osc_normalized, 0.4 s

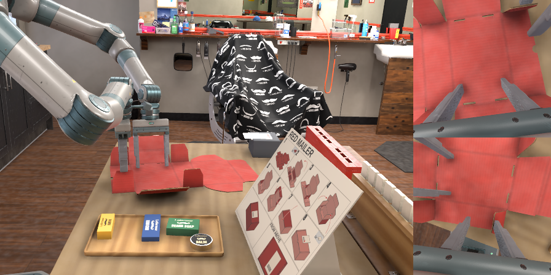R 456 -58 75, 1 7 -100, 0 -100 -7, 60. L 567 69 17, 0 -28 -96, -100 -1 0, 95. Base. Camera 397 -1377 594, 24 92 -31, 97 -24 3

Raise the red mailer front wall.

[-0.030, -0.179, 0.035, -0.048, -0.694, -0.022, 0.22, 0.000, -0.003, 0.000, 0.000, 0.000, 0.000, -0.49, 0.000, 0.000, 0.000]
